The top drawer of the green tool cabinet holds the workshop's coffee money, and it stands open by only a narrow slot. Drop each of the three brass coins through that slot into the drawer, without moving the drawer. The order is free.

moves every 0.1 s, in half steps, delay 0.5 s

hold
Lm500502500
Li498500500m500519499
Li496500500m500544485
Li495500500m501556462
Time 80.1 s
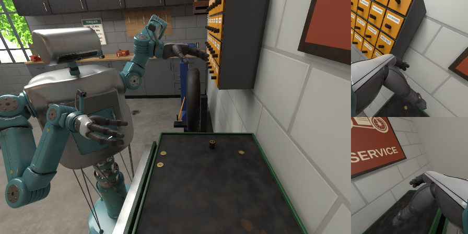C529 R456565354595528513519479404096t515488623i521606624m504606625e369615345 L516530415566534433429500430096t515512623i521394624m504394625e474504498

Li496500500m502543456
Lm502520467
hold
Lm501502493
Li500503501m500500495
L509506510502500503500t500494501i500511501m500500496e515516512
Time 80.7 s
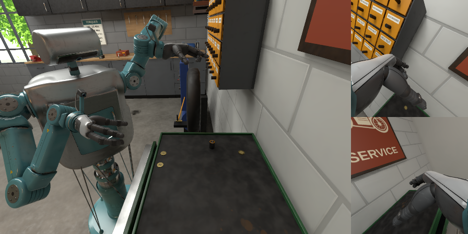C529 R456565354595528513519479404096t515488623i521606624m504606625e369615345 L516530415566534433429500430074t515512623i516395624m505451593e474504498

L525516529508498509500t500489502i500516500e525534529
L539532551511498517500t500488501i500514496
L545544564515500522500t500489499i500512489
L545558566516504528500t500490494i501512484
L541570561516508530500t500489488i501511487
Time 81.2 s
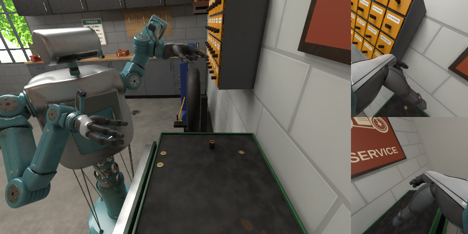C529 R456565354595528513519479404096t515488623i521606624m504606625e369615345 L517531416566535433429500430069t515511623i516399625m506456575e475505499

L534576550513512530500t501488484i501510493
L522574536509516528500t501490487i500503498
L510572522508520526500t501489492i500504499e516592530
L503574508507526524500t499497499i500504498m500500499e489546529
L496574501506530523500t499500500i500501500m499500500e469510533
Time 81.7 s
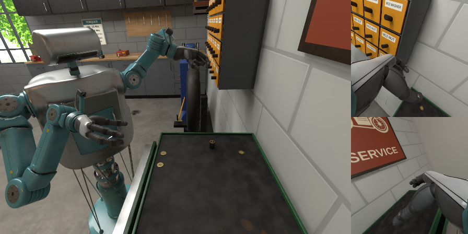C529 R456565354595528513519479404096t515488623i521606624m504606625e369615345 L527545432554556438428494431038t516492620i517423610m506456574e483525515

L491572494503530522500t500499499i500501500m500500501
L487568487501532519500t501492497i501507498m500500498
L483562478498534516500t501497499i500500501m501500500
L478556471499536513500i500499501
L474552465498536511500t500501500m500500501
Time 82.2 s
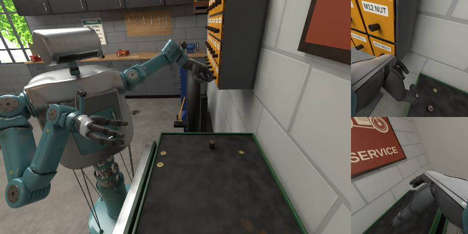C529 R456565354595528513519479404096t515488623i521606624m504606625e369615345 L529565436525570433417480448023t516481608i517429607m506456574e484544524

L470548462497536509500
L468544459496538508500
L465540459496538505500t500500501
L464536457495538503500
L461532456494538502500
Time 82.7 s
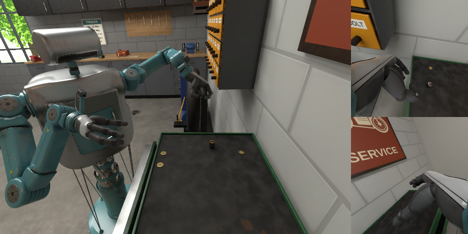C529 R456565354595528513519479404096t515488623i521606624m504606625e368615345 L522581429493571430409467476020t517478606i517430608m507456574e481545527

L461530456494538499500
L458528456494538499500
L456526457493538497500
L455524458494536494500
L456520460493536493500
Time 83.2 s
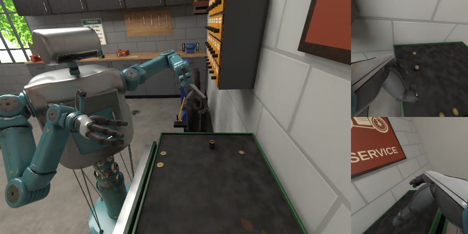C529 R456565354595528513519479404096t515488623i521606624m504606625e368615345 L513591419468568434407463507020t517477607i517429608m506456574e485548524

L455520463493538493500
L455520465494536492500
L456518467495536489500
L457518469494536487500
L459518472494536487500
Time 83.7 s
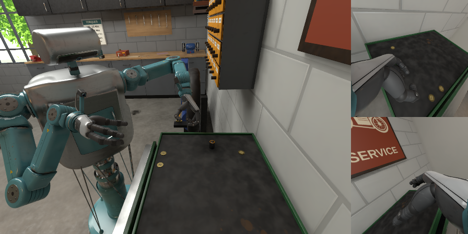C529 R456565354595528513519479404096t515488623i521606624m504606625e368615345 L499598408448566447416468543020t517477607i517429608m506456574e494558517

L462520475494534487500
L462520480494534485500
L464520483495534482500
L468520485495532482500
L473522489497532481500
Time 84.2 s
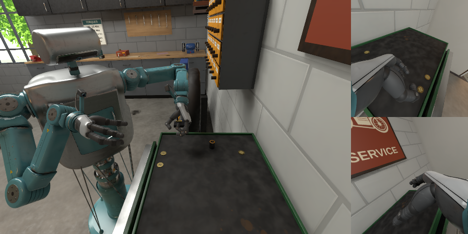C529 R456565354595528513519479404096t515488623i521606624m504606625e368615345 L487604400439570463433479571020t517477607i517429608m506456574e499567509

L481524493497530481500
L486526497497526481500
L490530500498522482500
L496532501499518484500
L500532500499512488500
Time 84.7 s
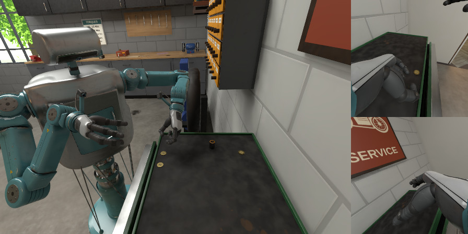C529 R456565354595528513519479404096t515488623i521606624m504606625e368615345 L478610396442578478455492589020t517477607i517429608m506456574e502575501

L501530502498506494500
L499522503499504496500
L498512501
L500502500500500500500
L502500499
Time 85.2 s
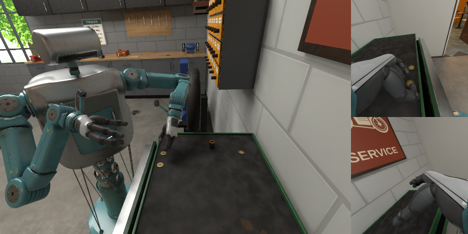C529 R456565354595528513519479404096t515488623i521606624m504606625e368615345 L477617396450586486472499596020t517477607i517429608m506456574e503578498

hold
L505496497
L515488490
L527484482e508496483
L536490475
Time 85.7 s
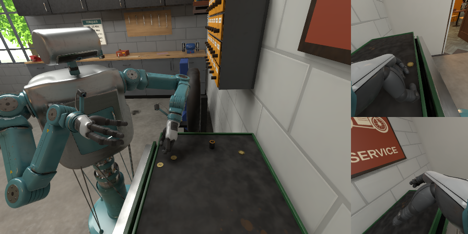C529 R456565354595528513519479404096t515488623i521606624m504606625e368615345 L477621396452587487474500597020t517477607i517429608m506456574e502580498

L541498475
L535504477
L527508482
L517512489
L511512495
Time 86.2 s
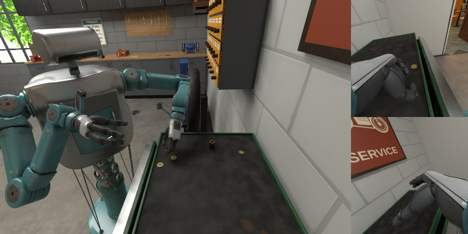C529 R456565354595528513519479404096t515488623i521606624m504606625e368615345 L482618393452587487474500597020t517477607i517429608m506456574e504580495

hold
hold
hold
L500502500
L501506497
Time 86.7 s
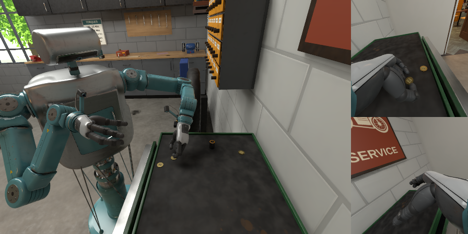C529 R456565354595528513519479404096t515488623i521606624m504606625e368615345 L488621388452587487474500597020t517477607i517429608m506456574e504582491

L501508494
L503510493
L503510493
L503510493
L501510494
L501510497
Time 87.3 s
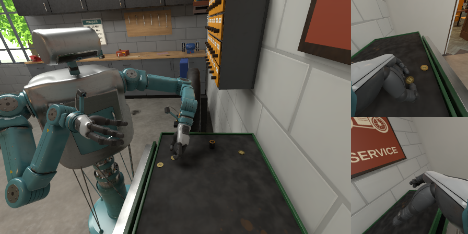C529 R456565354595528513519479404096t515488623i521606624m504606625e368615345 L488622388452587487474500597020t517477607i517429608m506456574e504583490

L502510499
L500510500
L500512500
L500500500
hold
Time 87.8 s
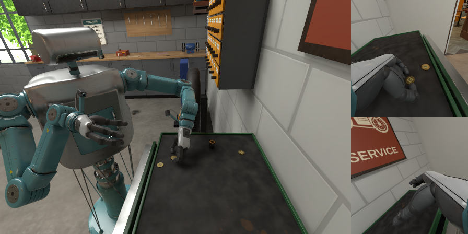C529 R456565354595528513519479404096t515488623i521606624m504606625e368615345 L489624386452587487474500597020t517477607i517429608m506456574e504585489

hold
hold
hold
hold
Lt500497500i500503500
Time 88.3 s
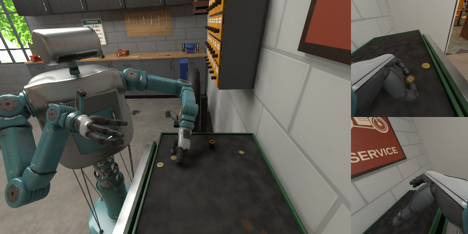C529 R456565354595528513519479404096t515488623i521606624m504606625e368615345 L489625386452587487474500597020t517477607i517429608m506456574e504585488

Lt500495500i500505500
Li500505500
Li500505500
Lt500498500i501505500
Li501505500
Lt500500499i500501500
L500502500i500502498m500500499
Lt500498498i500503497m500500497
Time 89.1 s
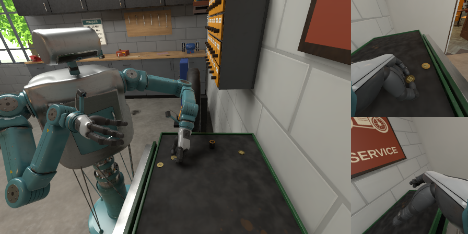C529 R456565354595528513519479404096t515488623i521606624m504606625e368615345 L489625386452587487474500597013t517473607i517434608m506456574e504585489

hold
Lt500496499i501505499m500500497
L500496500t500497499m500500497
L500490500m500500497
L500482500m500500497
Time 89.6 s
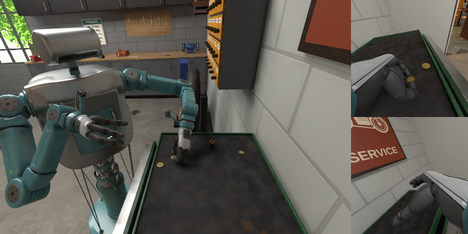C529 R456565354595528513519479404096t515488623i521606624m504606625e368615345 L489625386452587487474500597012t517473606i518436608m506456573e504585489

L498478501
L500472500m500500497
L500470500
L500480500
L500492500
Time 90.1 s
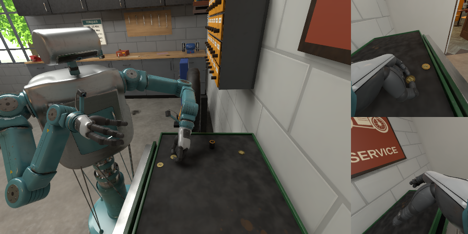C529 R456565354595528513519479404096t515488623i521606624m504606625e368615345 L489623386452587487474500597011t518472607i518436609m506456568e504584489

hold
hold
L492492496497500492500
L486482490496502483500
L478476486495502475500
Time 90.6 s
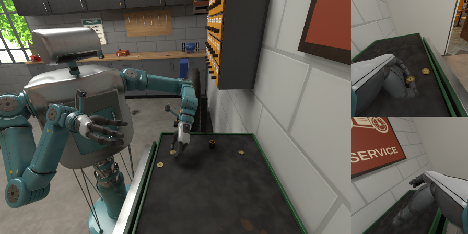C529 R456565354595528513519479404096t515488623i521606624m504606625e368615345 L489618387452587487474500597011t518472607i518436609m506456565e505582489

L474476484492504470500
L472476483490504468500
L469480482492506467500
L468486481491508465500
L469490480493508464500
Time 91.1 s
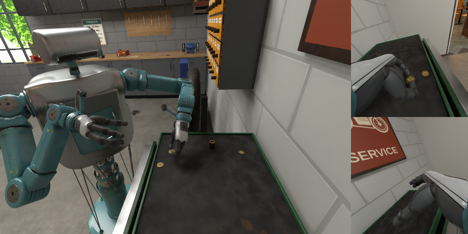C529 R456565354595528513519479404096t515488623i521606624m504606625e368615345 L487615385461591485475505597011t518472607i518436609m506456565e505582487

L469494480496508466500
L469498480499510467500
L468500478503510464500
L468500478507510464500
L468500478511510466500
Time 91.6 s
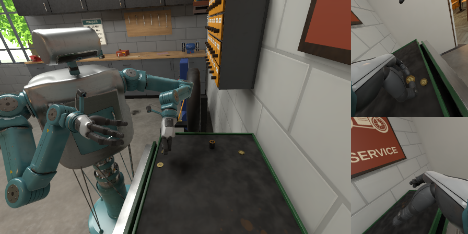C529 R456565354595528513519479404096t515488623i521606624m504606625e368615345 L480611379490597479485520597011t518472607i518436609m506456565e506583481

L470502477512508468500
L470502477514506467500
L468502478516504467500
L467512479516504467500
L465526480516504470500e476486422
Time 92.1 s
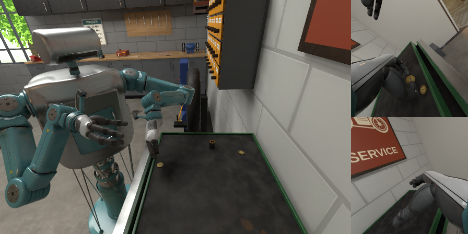C529 R456565354595528513519479404096t515488623i521606624m504606625e369615345 L473610374520596482500519598011t518472607i518436609m506456565e506586464

L473548485512502478500e484480444
L484562491506502484500e490484468
L496562498e497502492
L504552499
L507540500i501505497m500499499
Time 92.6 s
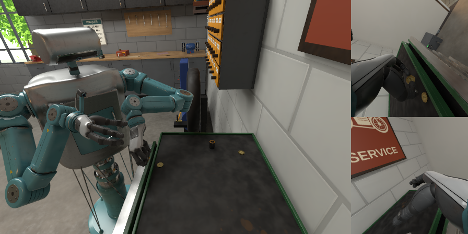C529 R456565354595528513519479404096t515488623i521606624m504606625e368615345 L465613369547588493508504600011t518472607i518436609m506456565e501584441

L504526499t499499499i501504498m500499500
L503512501m500500502
L500504500i500504498
hold
hold
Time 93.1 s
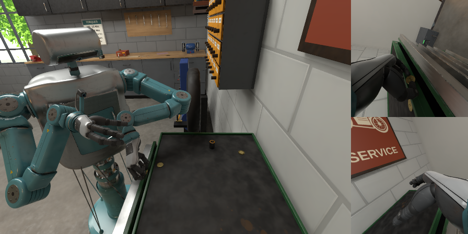C529 R456565354595528513519479404096t515488623i521606624m504606625e369615345 L464627367553585495509500600011t518472607i518436609m506456565e500584438

R498500475 L500508500
R495500450 L501514502500498500500i501503499m500500501
R494500437 L501514502t500500499i500501500m500500501
R495500436 Lt500501500i500499500m500500499
R495500446e465490477 Lt500502500i500498500m500500499
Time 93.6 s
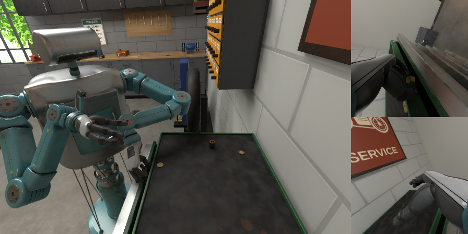C529 R456565354595528513519479404096t515488623i521606624m504606625e369615345 L465629367553585495509500600011t517472607i518436608m506456567e500585439

R496502459e472490483 L500494500t500503501i500497500
R497500478 L497474499t499506500i499493500m500500503
R500500493 L493450500501500502500t499503499i499494499m500500505
L497424502502500506500m500500506
L503410505501498512500
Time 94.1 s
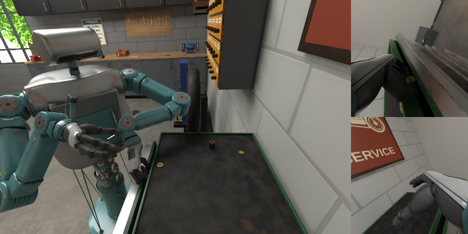C529 R455565340595528513520479404096t515488623i521606624m504606625e362614341 L465631368553585495508500600012t517473607i518436609m506456567e499586439

L516426509498496523500m500500503
L522454512498496533500
L524480515499496537500
L521494513499496537500
L518498512500494539500
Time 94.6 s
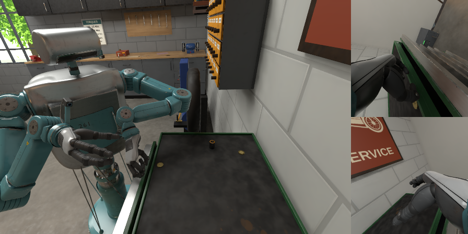C529 R454565336595528513519479404096t515488623i521606624m504606625e358613339 L464619368550586496508500600020t516477606i517429608m506456572e500581438

L519498514500494539500
L519500514499494537500
L519500514499494537500
L517502515500494539500
L519504514500494539500
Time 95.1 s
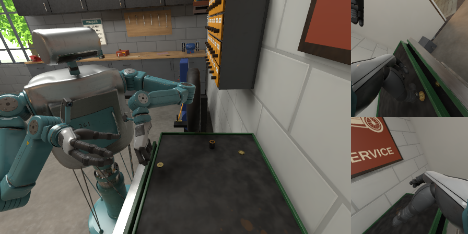C529 R454565336595528513519479404096t515488623i521606624m504606625e358613339 L468610371519598496503503600020t516477606i517429608m506456574e507577453

L519512514501496538500
L516520513500496536500
L515526512501494533500
L515530512500494529500
L511532509500498524500
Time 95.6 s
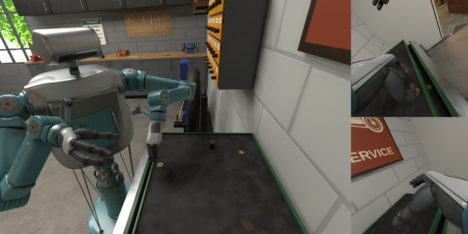C529 R454565336595528513519479404096t515488623i521606624m504606625e358613339 L472611375484599496496503600020t516477606i517429608m506456574e508579467

L509532506501498519500
L505528504500498514500
L504522502
L502514503499500503500
hold
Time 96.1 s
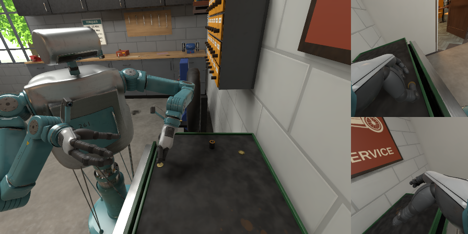C529 R454565336595528513519479404096t515488623i521606624m504606625e358613339 L475616378458591496492501600020t516477606i517429608m506456574e507582474

L500500500
hold
hold
hold
L499502498
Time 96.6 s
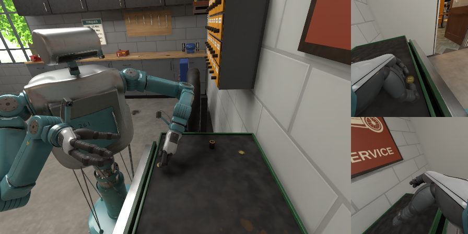C529 R454565336595528513519479404096t515488623i521606624m504606625e358613339 L475622379450586495491500600020t516477606i517429608m506456574e506585477

L499504496
L500508493
L500508490502500499500
L500508490
L500508490
L500510493
L501512497
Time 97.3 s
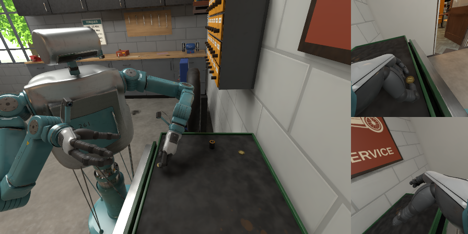C529 R454565336595528513519479404096t515488623i521606624m504606625e358613339 L475622379450587495491500600020t516477606i517429608m506456574e506586477

L500512500
L500510500
L500500500
hold
hold
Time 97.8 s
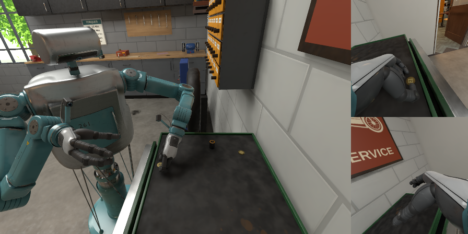C529 R454565336595528513519479404096t515488623i521606624m504606625e358613339 L475624376451587496491500600020t516477606i517429608m506456574e506587474

hold
hold
hold
Lt500498500i500502500
Lt501495500i501505500
hold
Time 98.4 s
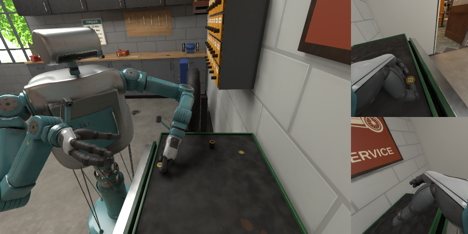C529 R454565336595528513519479404096t515488623i521606624m504606625e358613339 L475625376451587496491500600020t517477606i517429608m506456574e506587474

L500502500i501505500
Li500505500
Lt500499500i500505500
Lt500498500i500505500
Lt499500499i500501499
Lt500498499i501502498m500500497
hold
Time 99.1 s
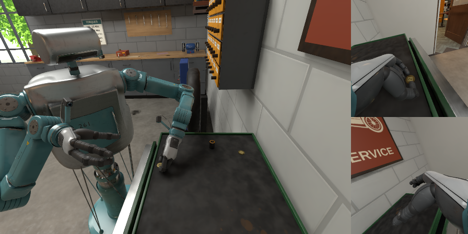C529 R454565336595528513519479404096t515488623i521606624m504606625e358613339 L475626376451587496491500600012t518472606i518435608m506456574e506587474

L500500500i500504499m500500497
L500496500i500504500m500500497
L500490500m500500497
L500484500
L500478500i501503498
